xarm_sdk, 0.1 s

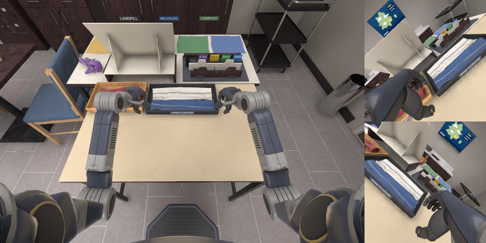R 570 -188 146, 17 2 -99, 97 16 17, 54, tips 14 12 124, 21 81 125, 4 81 125, -13 82 122, -27 84 109. L 570 188 147, 17 -2 -99, -97 15 -17, 54, tips 14 -12 124, 21 -81 125, 4 -82 125, -13 -82 122, -28 -84 109. Base. Head 0 56. Camera 105 0 707, 56 0 -83, 0 -100 0
right.set_servo_cartesian([570.1, -188.5, 146.4, 170.2, 0.2, 99.3])
right.set_gripper_position(478)
right.move_thumb(14.4, 12.3, 124.3)
right.move_index(21.3, 81.5, 125.4)
right.move_middle(3.9, 81.2, 125.4)
right.move_ring(-12.7, 81.6, 121.9)
right.move_little(-27.5, 83.8, 109.1)
left.set_servo_cartesian([569.8, 188.0, 147.2, -170.1, 0.1, -98.8])
left.set_gripper_position(481)
left.move_thumb(14.5, -12.2, 124.0)
left.move_index(20.8, -81.4, 125.2)
left.move_middle(3.6, -81.6, 125.4)
left.move_ring(-12.8, -82.1, 121.6)
left.move_little(-27.7, -84.2, 109.4)
base.move(0.0, 0.0, 0.0)
head.move(0.0, 56.1)

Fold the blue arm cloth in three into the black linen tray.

right.set_servo_cartesian([558.1, -201.0, 152.1, 170.1, 0.1, 99.9])
right.set_gripper_position(502)
right.move_thumb(14.5, 11.1, 124.3)
right.move_index(21.3, 82.7, 125.4)
right.move_middle(3.9, 82.5, 125.4)
right.move_ring(-12.7, 82.9, 121.9)
right.move_little(-27.5, 85.0, 109.1)
left.set_servo_cartesian([557.3, 198.9, 152.9, -170.1, 0.1, -99.8])
left.set_gripper_position(506)
left.move_thumb(14.6, -11.0, 124.0)
left.move_index(20.7, -82.4, 125.2)
left.move_middle(3.6, -81.9, 125.4)
left.move_ring(-12.7, -83.2, 121.6)
left.move_little(-27.7, -85.1, 109.4)
